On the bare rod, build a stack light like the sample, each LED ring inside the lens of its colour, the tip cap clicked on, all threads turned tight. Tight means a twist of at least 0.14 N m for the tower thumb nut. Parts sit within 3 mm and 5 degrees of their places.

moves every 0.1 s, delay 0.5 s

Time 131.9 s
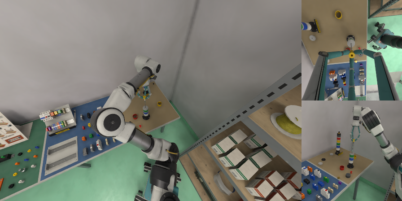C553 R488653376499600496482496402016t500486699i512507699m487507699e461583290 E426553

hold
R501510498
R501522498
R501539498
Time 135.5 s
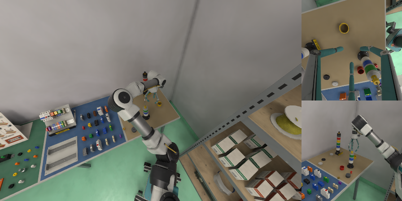C553 R508700402499600498465498406064t500461700i533519700m466519699e465599329 E426553

R509514504501502500500
R504505501
hold
hold
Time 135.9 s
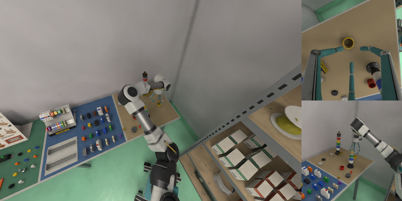C553 R521716411500600499454500411064t500461700i533519700m466519699e472608342 E426553

hold
hold
hold
R500508497
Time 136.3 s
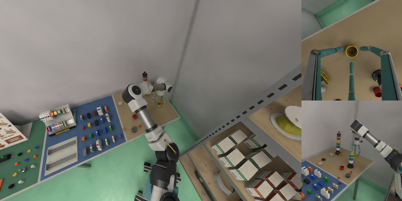C553 R525721413500600500452500412064t500461700i533519700m466519699e474610344 E426553

R500517497
R500523497
R501520498
R500513498
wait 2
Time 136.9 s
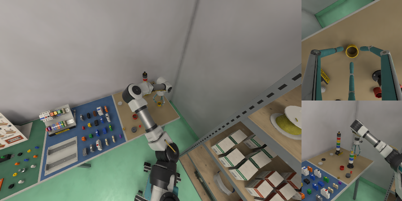C553 R524724413500600500452500412064t500461700i533519700m466519699e474611345 E426553

hold
R501498499
Rt500503500i497498500m502499500
Rt500509500i492496500m507496500
